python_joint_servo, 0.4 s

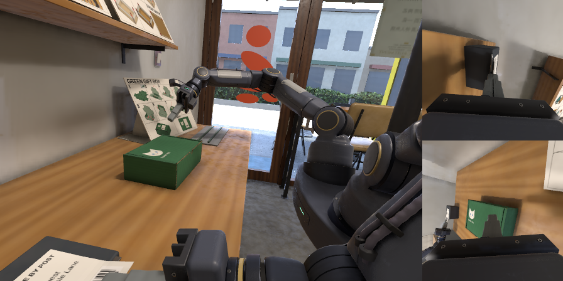R joints 37 55 63 72 -28 55 7, 630 -139 963, 28 69 -67, 20 -72 -66, 0. L joints 79 29 30 119 -64 -47 94, 468 473 904, 98 1 -21, 21 1 98, 0. Torso joints 447. Base. Camera 355 634 1125, 15 -95 -28, -98 -18 9
right.servo_j([0.638, 0.956, 1.092, 1.258, -0.480, 0.961, 0.114])
right.gripper.move(0.000)
left.servo_j([1.381, 0.502, 0.515, 2.072, -1.123, -0.825, 1.648])
left.gripper.move(0.000)
torso.move(0.447)
base.move(0.000, 0.000, 0.000)

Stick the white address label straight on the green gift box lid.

left.servo_j([1.385, 0.482, 0.520, 2.073, -1.131, -0.821, 1.673])
